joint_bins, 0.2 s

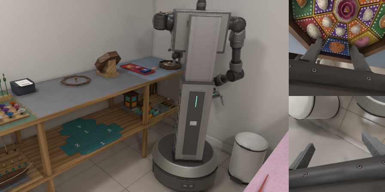R joints 1 13 -24 69 -45 -87 74, 259 -278 534, -29 -31 -90, 8 93 -35, 110. L joints 88 4 -122 81 -58 2 37, 528 72 817, 1 0 -100, 74 -67 1, 65. Torso joints 768. Base. Camera -1609 326 1423, 91 2 -40, 3 -100 3

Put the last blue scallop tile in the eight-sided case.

128 128 128 128 128 128 128 255 128 128 128 128 128 128 128 185 128 128 128 128
